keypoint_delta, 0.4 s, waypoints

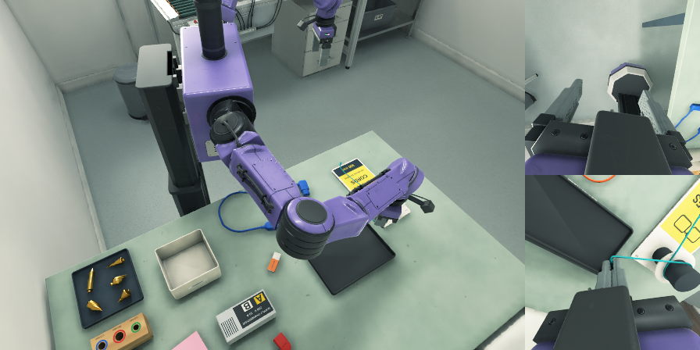R 346 814 476, 3 100 0, 26 -1 97, 5. L 220 672 1129, 0 100 0, 18 0 -98, 94. Base. Camera 921, 0 78 62, 100 0 0

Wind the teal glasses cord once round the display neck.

R605507444513499499510499489 L501501501
